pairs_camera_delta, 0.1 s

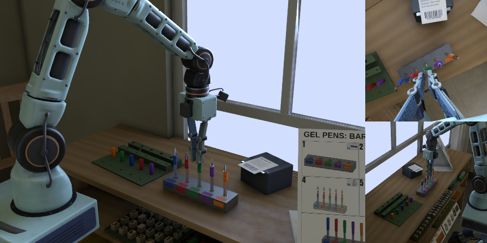R 42 97 1203, 1 94 35, 64 26 -73, 10. Camera 644, -1 -94 -34

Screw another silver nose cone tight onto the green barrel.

position x=-1 y=+1 z=+3 rotation rx=+0.2 ry=+16.6 rz=+6.0 grip=-9
